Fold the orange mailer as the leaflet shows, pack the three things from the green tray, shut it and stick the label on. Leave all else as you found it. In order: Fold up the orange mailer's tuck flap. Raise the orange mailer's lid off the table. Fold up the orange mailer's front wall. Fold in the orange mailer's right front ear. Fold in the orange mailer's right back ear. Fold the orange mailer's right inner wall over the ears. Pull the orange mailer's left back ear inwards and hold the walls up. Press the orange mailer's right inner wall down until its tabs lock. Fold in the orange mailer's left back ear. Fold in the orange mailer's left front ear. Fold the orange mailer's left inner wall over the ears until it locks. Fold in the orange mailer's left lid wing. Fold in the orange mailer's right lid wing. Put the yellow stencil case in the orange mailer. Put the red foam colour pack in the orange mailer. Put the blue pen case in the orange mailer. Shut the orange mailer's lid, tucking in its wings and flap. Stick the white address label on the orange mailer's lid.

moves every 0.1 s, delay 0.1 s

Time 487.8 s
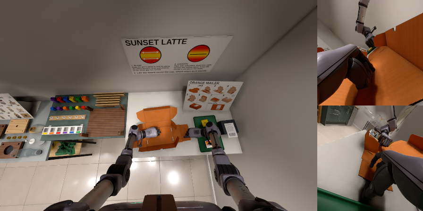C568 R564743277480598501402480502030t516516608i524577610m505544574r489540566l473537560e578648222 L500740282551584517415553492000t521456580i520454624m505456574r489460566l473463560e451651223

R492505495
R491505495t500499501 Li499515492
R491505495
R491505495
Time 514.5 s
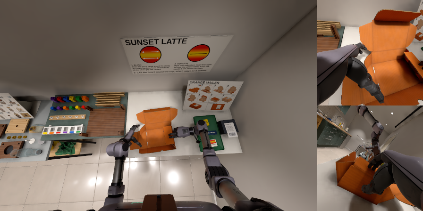C568 R532725275444583495417444493057t515511624i524583625m505584625r489540566l473538559e569650220 L463715273561578485512472405096t515528616i529367604m505367605r481367602l455375581e448647180

R510500501m500495500 L492498503496504506500
R508501500 Lt500504496
hold
R501501500
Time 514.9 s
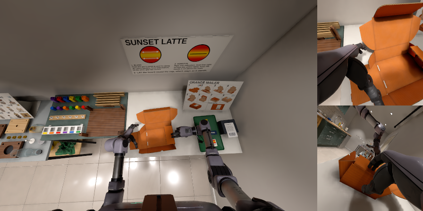C568 R534724276444583495418444493057t515511624i524583625m505583626r489540566l473538559e571650220 L460715274556581480510470405096t515537607i529367604m505367605r481367602l455375581e448648183

Rm500495499
hold
hold
hold
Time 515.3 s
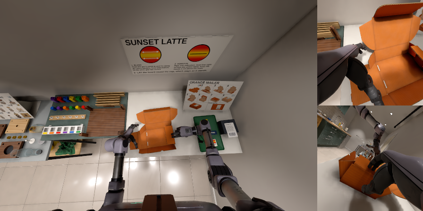C568 R535724276444583495418444493056t515511624i524583625m505582625r489540566l473538559e571650221 L460715274556581480510470405096t515537607i529367604m505367605r481367602l455375581e448648183

L502500500
L503500500
Rm500496500
hold
hold
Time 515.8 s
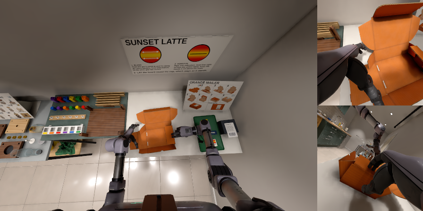C568 R535724276444583495418444493056t515511624i524583625m505582625r489540566l473538559e571650221 L461715274556581480510470405096t515537607i529367604m505367605r481367602l455375581e449648183

R501506498500498499500
R501510496500496499500
R501512496
R501513496i500499500
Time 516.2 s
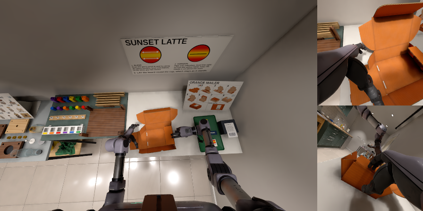C568 R535726276443582494418443490060t515511624i524585625m505588626r489540566l473538559e570650224 L461715274556581480510470405096t515537607i529367604m505367605r481367602l455375581e449648183

R502513496i500497500m500488499
R502513497i499494500m500484499
Ri499491500m500481499
Ri499488500m500478498
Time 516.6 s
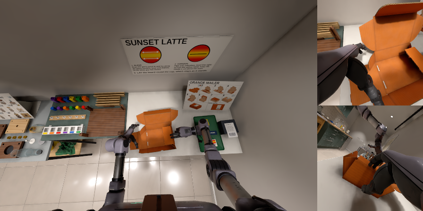C568 R534728276442581494419442490066t515511624i524590625m505594626r489540566l473538559e570649227 L461715274556581480510470405096t515537607i529367604m505367605r481367602l455375581e449648183

Ri499487500m500476497
Ri499485500m500474497
Ri499484500m500472496
Ri498483500m500470496
Ri498483500m500469495
Ri498482499m500468494
Ri498482499m500468493
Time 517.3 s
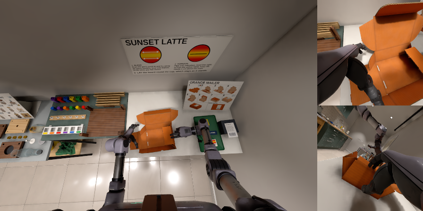C568 R534728276441581493420441490062t515511624i524587625m505590626r489540566l473538559e570649228 L461715274556581480510470405096t515537607i529367604m505367605r481367602l455375581e449648183

R506510497500500495500i498481498m500467492
Rm500466492
Ri498481498m500465491
Ri498480498 L501503498
L499513494501497497500
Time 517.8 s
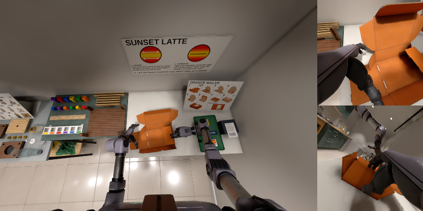C568 R533728276441580493421440489061t515511624i524585625m505588626r489540566l473538559e570649228 L461715274556581480510470405096t515537607i529367604m505367605r481367602l455375581e449648183

Ri498480498m500466490 L498525489502495496500
L502531490501496497500
Ri498479498 L509529495501498497500
L513516494504497493500
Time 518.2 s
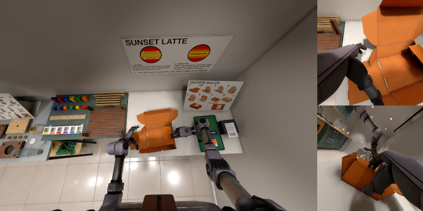C568 R533727275440580493421440489059t515511624i524584625m505587625r489540566l473538559e570649228 L461725271560578484513471405096t515537607i529367604m505367605r481367602l455375581e447648182

L514503486507495489500
Ri498479497 L516498484507495488500
Ri498479497m500468491 L519497487506496489500
Ri498478497 L522497491506497490500
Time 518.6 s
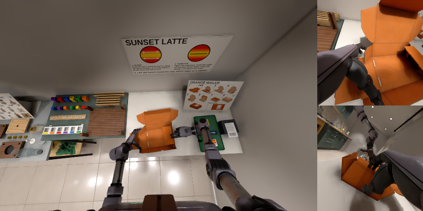C568 R533727275440580493421440489059t515511624i524584625m505586625r489540566l473538559e570649228 L467727267572569495515477404096t515537607i529367604m505367605r481367602l455375581e446646176

L523498493504497493500i500501500
L523499498502498496500
Ri498478497 L522499499501499498500
L515499500
